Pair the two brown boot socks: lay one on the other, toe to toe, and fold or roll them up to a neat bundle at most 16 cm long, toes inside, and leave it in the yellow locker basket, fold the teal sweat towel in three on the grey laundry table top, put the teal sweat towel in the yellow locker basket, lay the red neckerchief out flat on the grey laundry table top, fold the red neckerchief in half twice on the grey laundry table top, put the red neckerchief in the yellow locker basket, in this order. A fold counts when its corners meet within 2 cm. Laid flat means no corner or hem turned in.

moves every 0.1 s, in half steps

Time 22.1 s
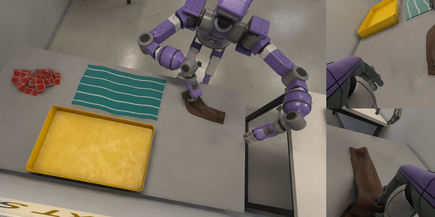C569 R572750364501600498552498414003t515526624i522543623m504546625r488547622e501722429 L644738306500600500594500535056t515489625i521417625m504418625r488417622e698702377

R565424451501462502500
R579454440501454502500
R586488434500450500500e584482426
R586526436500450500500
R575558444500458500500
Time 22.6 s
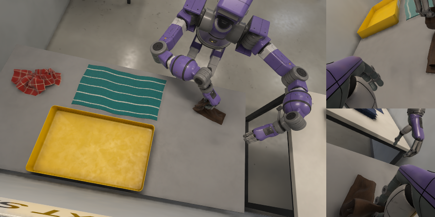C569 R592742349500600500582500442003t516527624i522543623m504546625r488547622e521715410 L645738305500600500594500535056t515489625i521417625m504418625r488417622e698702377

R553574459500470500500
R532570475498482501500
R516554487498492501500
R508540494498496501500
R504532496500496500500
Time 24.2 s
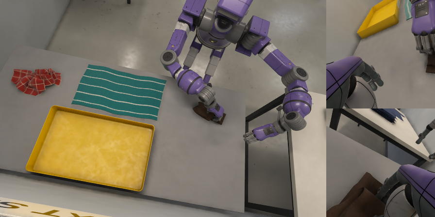C569 R602759342500600500591500458038t515518625i522572627m504572626r486573622e533724405 L645738305500600500594500535056t515489625i521417625m504418625r488417622e698702377

R500494500t500496500i499508499m500508499
R500492500i500503499
R500476500
R496458500e495476498
R470440502497500499500e475466504
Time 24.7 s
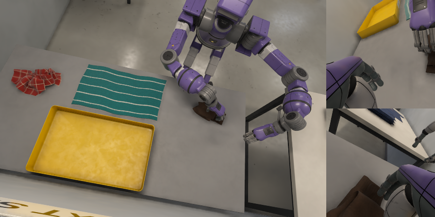C569 R601754342500600500591500458050t515514625i521579625m504580625r487580622e533721405 L645738305500600500594500535056t515489625i521417625m504418625r488417622e698702377

R440436506497502499500e457468513
R412452508498506496500e439484526
R404478510500506496500e437498534
R416492507499504498500
R438498507500504500500
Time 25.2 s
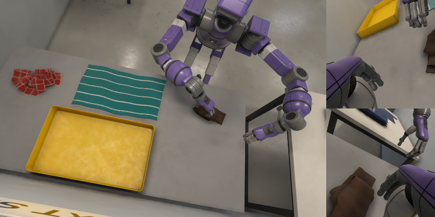C569 R581744344502600498589497454050t515514625i521579625m504580625r487580622e518717412 L644738305500600500594500535056t515489625i521417625m504418625r488417622e698702377

R471500504
hold
R500500500500500500500
hold
hold
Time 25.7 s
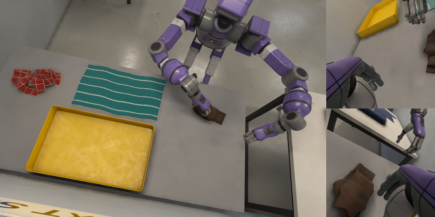C569 R577744344502600498589497454050t515514625i521579625m504580625r487580622e516718413 L645738305500600500594500535056t515489625i521417625m504418625r488417622e698702377

R484498513500506500500t500497500i500503500m500502500r500503500 L488502513500492500500t500501500m500499500r500499500
R467492528503514501500t500495500i500505500m500504500r500505500 L474506529500482500500
R445486546503524501500m500504500 L458510550500470500500
R429482559503530501500 L446514566501462502500
R416482569503534501500 L439518574501456502500
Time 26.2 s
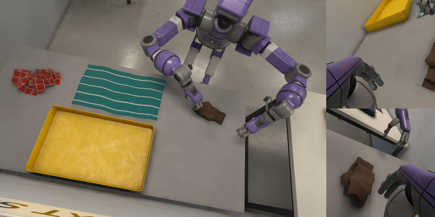C569 R564741355501600499578499437059t515510625i521584625m504584625r487584622e505718423 L635740317500600500583500556058t515490625i521417625m504417625r488417622e704703382

R412486569503532501500e430488587 L438520572500456500500
R408488567503530501500 L438526572501458502500
R409490564503526501500 L439528569501460502500
R410494561503524501500 L441532566501462502500e479498481
R413496558503522501500 L444532562501466502500
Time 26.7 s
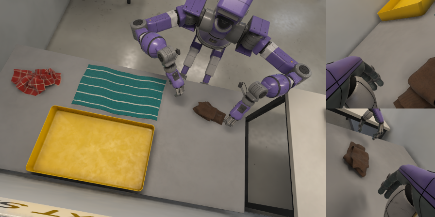C569 R540738372500600500559500419059t515510625i521584625m504584625r487584622e489716448 L619748335500600500557500582058t515490625i521417625m504417625r488417622e705703382

R430498547500516500500 L456526549500472500500
R451498532500512500500 L470518533500480500500
R474498515 L484510517
hold
hold
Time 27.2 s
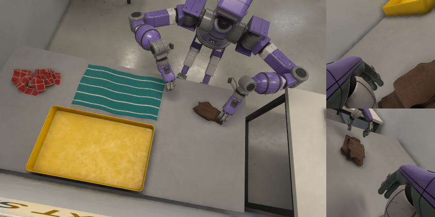C569 R531738378500600500553500415059t515510625i521584625m504584625r487584622e486715460 L613751342500600499547501588058t515490625i521417625m504417625r488417622e700704378

hold
L500522500502498499500
L501544497
L501562497
L500564500502500499500
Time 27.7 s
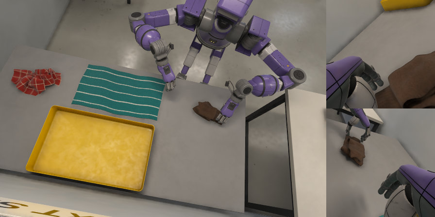C569 R531738378500600500553500415059t515510625i521584625m504584625r487584622e486715460 L613761341500600501546499589058t515490625i521417625m504417625r488417622e699707378

L499550503
L500532500
L500514500e500498500
Li500499500
Li500498500m500498501
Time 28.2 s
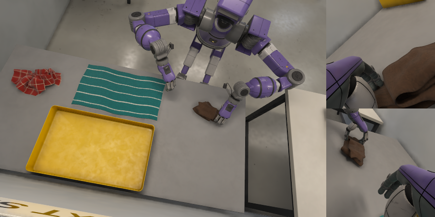C569 R531738378500600500553500415059t515510625i521584625m504584625r487584622e486714460 L613766341500600500546500589057t515490625i521418625m504418624r488417622e699709378

hold
Lt500498499i500503500m500502501r500503500
Lt500496500i500505500m500504501r500505500
L501508502502500499500t500495500i500505500m500504501r500505500
Lt500495500i500505500m500504500r500505500
Lt500496500i500505500m500504500r500505500
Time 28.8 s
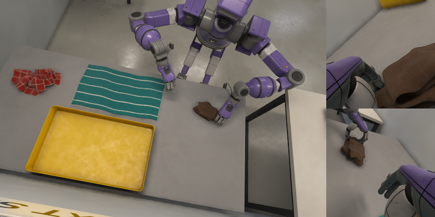C569 R531738378500600500553500415059t515510625i521584625m504584625r487584622e486714460 L613766341500600499546501589047t515485624i521423625m504422625r488423622e699709378

Lt500496500i500505500m500504501r500505500
Lt500496500i500505500m500504501r500505500
Lt500496500i500505500m500504501r500505500
Lt500495500i500505500m500504500r500505500
L501510502t500495500i500505500m500504500r500505500
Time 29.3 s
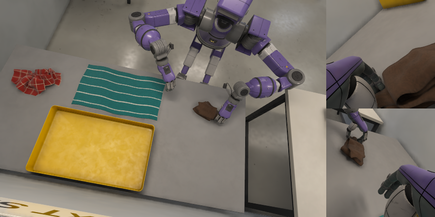C569 R531738378500600500553500415059t515510625i521584625m504584625r487584622e486714460 L613766341500600499546501589035t515479625i521429625m504428625r488431622e699709378

Lt500495500i500505500m500504500r500505500
Lt500495500i500505500m500504501r500505500
Lt500495500i500505500m500504501r500505500
L504510503t500495500i500505500m500504501r500505500
Lt500495500i500505500m500504500r500505500
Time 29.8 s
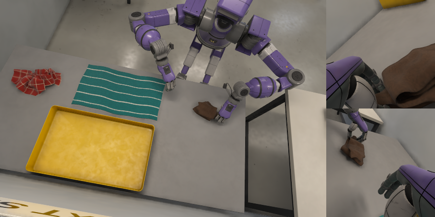C569 R531738378500600500553500415059t515510625i521584625m504584625r487584622e486714460 L613766341500600499546501589024t515473625i521434625m504435625r488438622e699709378

Lt500495500i500505500m500504500r500505500
L502508504t500494500i500505500m500504501r500505500
Lt500494500i500505500m500504501r500505500
L501510502t500493499i500505500m500504500r500505500
Lt500493499i500505500m500505500r500505500
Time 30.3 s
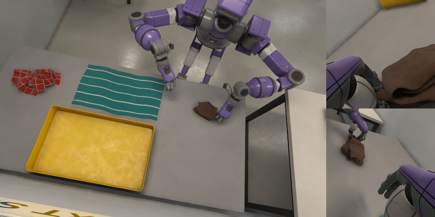C569 R531738378500600500553500415059t515510625i521584625m504584625r487584622e486714460 L613765341500600499546501589010t515466625i521442626m504441625r488446622e699709378

Lt500493499i500506500m500505500r500505500
Li500503499r500506500
L504510503t500498499i500500499m500505500
Lm500505500
Lt500492498i500504499m500501499r500498499
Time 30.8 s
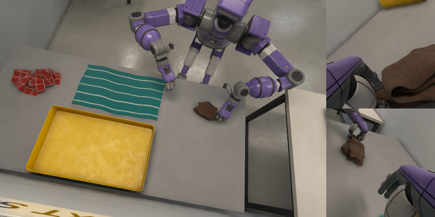C569 R531738378500600500553500415059t515510625i521584625m504584625r487584622e486714460 L613765341500600500546501589006t515466625i521443625m504447625r488453622e699709378

Lt501482495i499509498m500502499
Lt502474490i499513495m500504497
Lt503473489i499514494m501506497
Li499514494
L498490501
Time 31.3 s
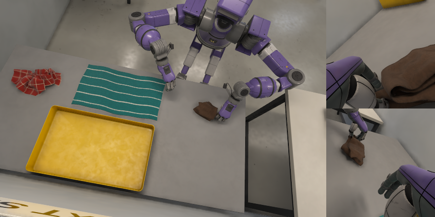C569 R531738378500600500553500415059t515510625i521584625m504584625r487584622e486714460 L613765341500600500546500589003t515463625i521445625m505446625r488450621e699709378

L493474504
L485450505
L477428507500498500500
L470418511
L462416513502498499500e466460477
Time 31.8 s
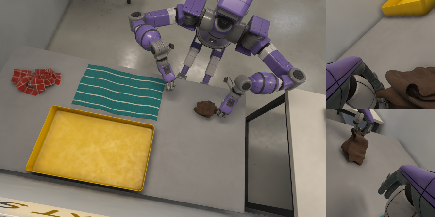C569 R531738378500600500553500415059t515510625i521584625m504584625r487584622e486714460 L608749343500600500545500589003t515463625i520445625m505446625r488450621e695704375

L455420514502496499500t503474489
L449424515
L447428515500496500500
L447428515500496500500
L447426515498496501500e440454483
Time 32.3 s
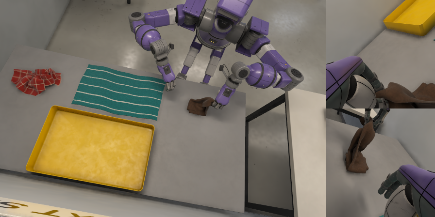C569 R531738378500600500553500415059t515510625i521584625m504584625r487584622e486715460 L595731347500600501542499591002t515463625i520445625m505446625r488450621e681693368

L451426514496496502500e445452490
L456422511495494503500e450454494
L459420507493494504500e450454498
L461418506490494503500e456454502
L464416505488494504500e456452506
